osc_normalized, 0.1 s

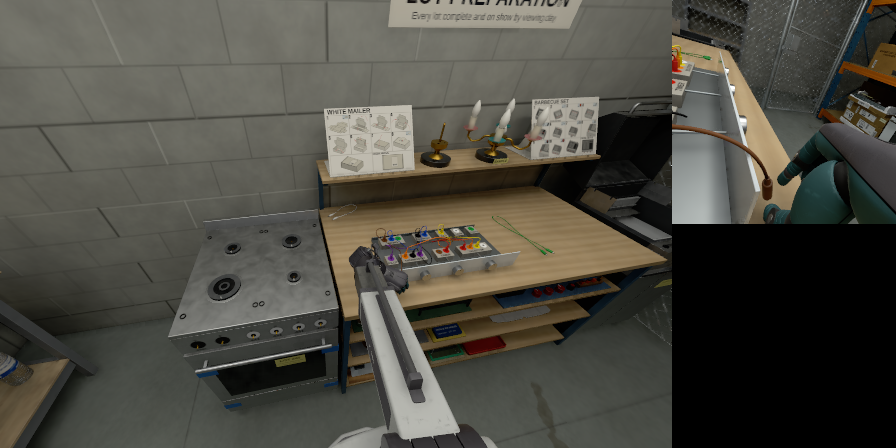R 573 -240 46, 16 -38 -91, -66 -73 19, 8, tips 15 29 122, 15 66 123, 6 37 87, -9 31 79, -18 32 70. Base. Camera 38 151 825, 77 -18 -61, -23 -97 0

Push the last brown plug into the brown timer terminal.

[0.014, -0.009, -0.006, -0.004, -0.003, 0.004, 0.83, 0.000, 0.000, 0.000, 0.000, 0.000, 0.000, 0.000, 0.000, 0.000, 0.000, 0.000, 0.000, 0.000, 0.000, 0.000, 0.000, 0.000, 0.000]
